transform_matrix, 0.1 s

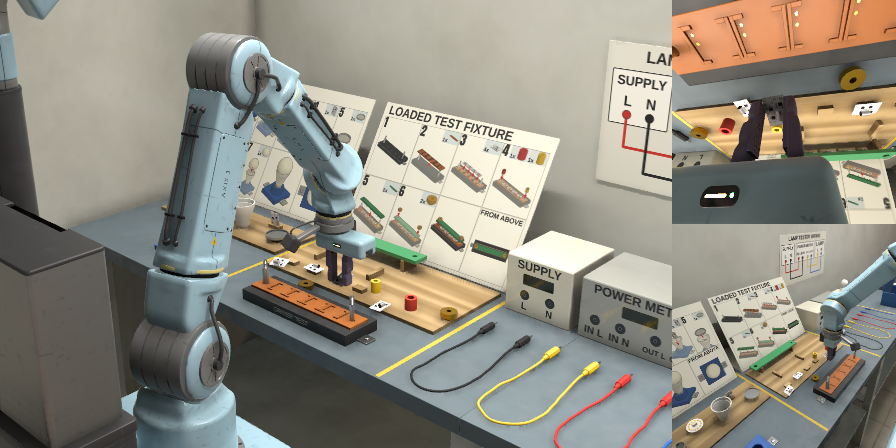R 448 67 62, 0 -1 -100, -6 100 -1, 22. Camera -598 -945 736, 67 65 -37, 69 -72 -1
matrix: -0.998 -0.058 0.003 0.448 -0.058 0.998 -0.008 0.067 -0.002 -0.008 -1.000 0.062; gripper: 0.022

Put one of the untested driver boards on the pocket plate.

matrix: -0.899 -0.438 -0.001 0.429 -0.436 0.896 -0.090 0.052 0.041 -0.081 -0.996 0.063; gripper: 0.012
